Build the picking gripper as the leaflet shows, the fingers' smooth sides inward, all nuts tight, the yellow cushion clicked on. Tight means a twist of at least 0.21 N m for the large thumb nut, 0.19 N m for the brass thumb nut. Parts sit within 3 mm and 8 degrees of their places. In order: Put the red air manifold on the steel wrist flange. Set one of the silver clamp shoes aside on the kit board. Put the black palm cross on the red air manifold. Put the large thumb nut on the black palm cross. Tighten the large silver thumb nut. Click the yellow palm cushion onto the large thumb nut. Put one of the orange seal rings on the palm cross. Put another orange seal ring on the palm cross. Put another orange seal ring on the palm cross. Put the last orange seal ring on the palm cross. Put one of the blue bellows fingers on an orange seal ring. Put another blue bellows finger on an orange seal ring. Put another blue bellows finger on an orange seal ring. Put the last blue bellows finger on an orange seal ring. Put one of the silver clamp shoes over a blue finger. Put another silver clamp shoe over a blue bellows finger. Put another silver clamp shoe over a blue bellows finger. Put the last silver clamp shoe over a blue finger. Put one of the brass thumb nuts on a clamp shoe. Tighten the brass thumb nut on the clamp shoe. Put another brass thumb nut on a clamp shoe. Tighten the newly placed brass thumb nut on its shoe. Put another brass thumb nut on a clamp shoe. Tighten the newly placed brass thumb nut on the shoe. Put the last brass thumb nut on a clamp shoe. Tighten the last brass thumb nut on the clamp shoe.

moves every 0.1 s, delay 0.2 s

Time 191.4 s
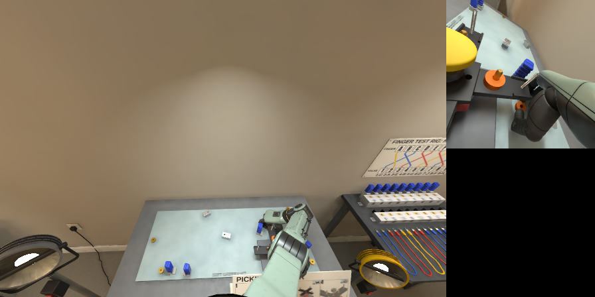C536 R566736369500600500412500547008t523536629i524574631m508552582r487548573e548637301

R500482500e500482500
R499477499m500501497r500501497e498483497
R499472499e495487494
R500474500e497484496
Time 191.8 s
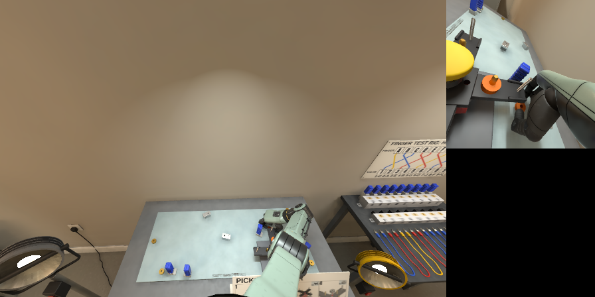C536 R566736369500600500412500547008t522536629i524574631m508553577r487549570e548638300

R500478500m500501500r499502499e500480500
R500481500e501478501
R500480500e500479500
R500479500e500479500
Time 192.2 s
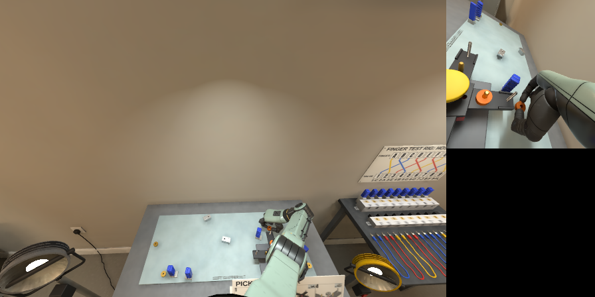C536 R566734369500600500412500547009t522536629i524574631m508554576r486551567e547640299

R500479500e501479501
R500481500e501479501
R500483500e502477502
R500488500e505472506
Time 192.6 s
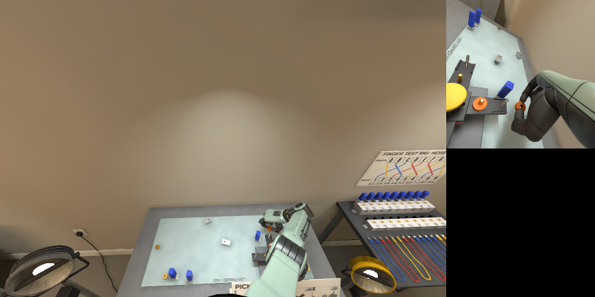C536 R566734369500600500412500547009t522536629i524574631m508554576r486552567e547640299

hold
hold
hold
hold
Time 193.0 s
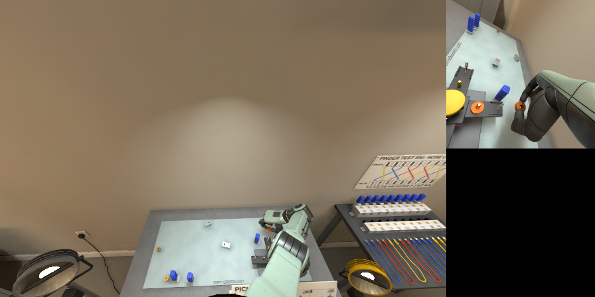C536 R566736369500600500412500547009t522536629i524574631m508554576r486552567e548637301

hold
R499496499500503500500
R499493498500506500500
R498493495500510500500
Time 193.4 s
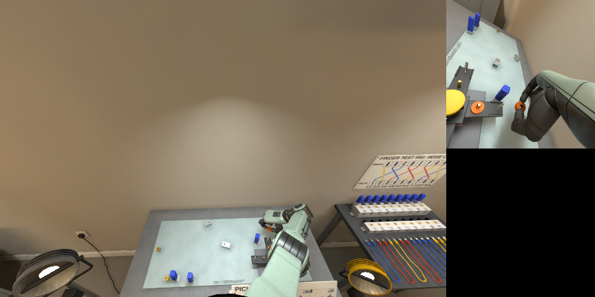C536 R566736369500600500412500547009t522536629i524574631m508554576r486552567e548637301

R498493495500514500500
R497495493500517500500
R497496493500518500500
R497498493500518500500
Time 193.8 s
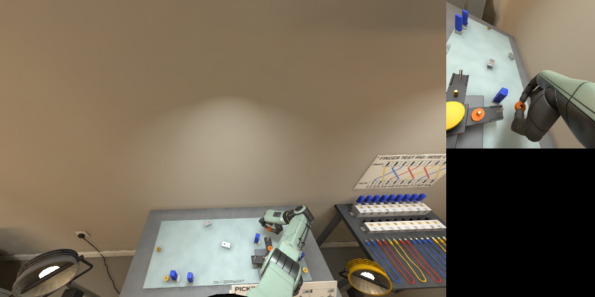C536 R566733368500600500420500560009t522536629i524574631m508554576r486552567e541649291

R497498493501518500500
R497499493501519500500
R497499493500519500500
R497499494500518500500
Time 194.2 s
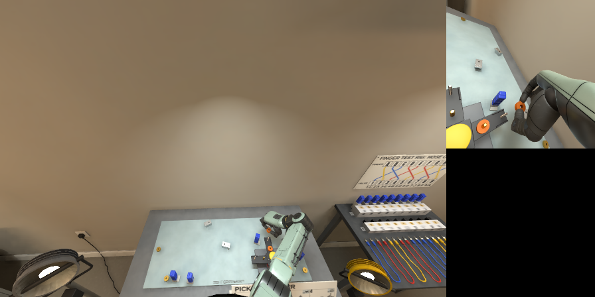C536 R564732365500600500439500579009t522536629i524574631m508554576r486552567e532659279

R498499494500518500500
R498499493500518500500
R497499493500518500500
R497499493500519500500
